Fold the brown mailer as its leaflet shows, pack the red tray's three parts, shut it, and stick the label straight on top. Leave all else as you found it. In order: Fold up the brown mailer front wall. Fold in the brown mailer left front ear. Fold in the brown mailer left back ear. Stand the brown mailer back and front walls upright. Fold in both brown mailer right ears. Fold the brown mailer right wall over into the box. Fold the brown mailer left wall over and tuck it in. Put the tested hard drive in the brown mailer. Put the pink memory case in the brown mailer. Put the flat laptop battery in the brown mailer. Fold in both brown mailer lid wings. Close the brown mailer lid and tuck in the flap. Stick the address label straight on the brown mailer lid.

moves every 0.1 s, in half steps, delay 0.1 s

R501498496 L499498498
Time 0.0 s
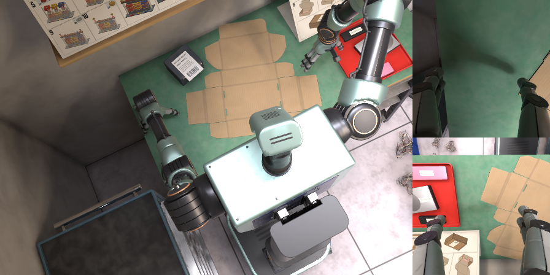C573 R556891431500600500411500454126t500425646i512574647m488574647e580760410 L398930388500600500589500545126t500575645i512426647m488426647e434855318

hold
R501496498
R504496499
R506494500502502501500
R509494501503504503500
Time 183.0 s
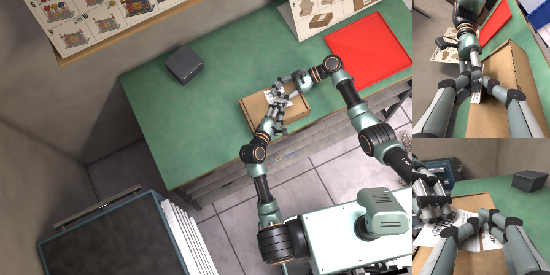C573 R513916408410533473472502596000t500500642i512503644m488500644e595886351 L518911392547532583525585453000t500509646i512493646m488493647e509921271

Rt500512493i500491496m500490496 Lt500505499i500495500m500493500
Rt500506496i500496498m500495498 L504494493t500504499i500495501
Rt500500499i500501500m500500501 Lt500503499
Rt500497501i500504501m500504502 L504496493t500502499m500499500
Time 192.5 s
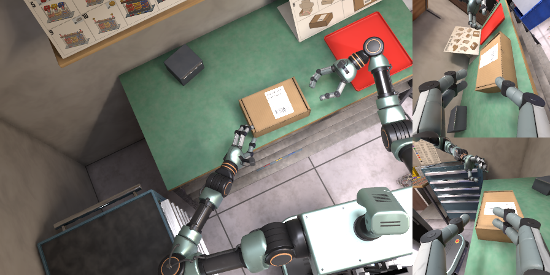C573 R551899403420534450448504585040t500471645i512528647m488528646e613889354 L489900363546532583525585453050t500534645i512467647m488467647e432861243

done
